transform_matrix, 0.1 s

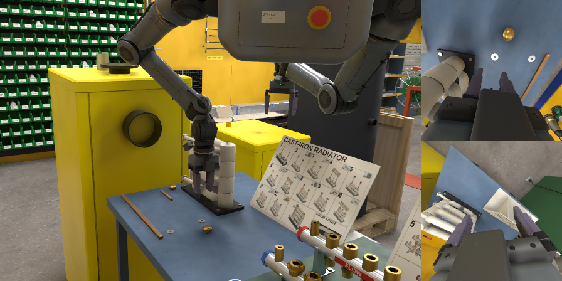R 535 6 348, 0 0 -100, 0 -100 0, 94. L 239 249 117, 0 0 -100, -66 75 0, 40. Base. Camera -940 15 608, 95 17 -26, 18 -98 3
right matrix: 1.000 0.000 0.000 0.535 0.000 -1.000 0.000 0.006 0.000 0.000 -1.000 0.348; gripper: 0.094
left matrix: -0.747 -0.664 -0.001 0.239 -0.664 0.747 -0.004 0.249 0.003 -0.002 -1.000 0.117; gripper: 0.040
base: 0.000 0.000 0.000

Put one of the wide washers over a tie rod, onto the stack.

left matrix: -0.747 -0.665 0.002 0.229 -0.665 0.747 -0.008 0.249 0.003 -0.007 -1.000 0.070
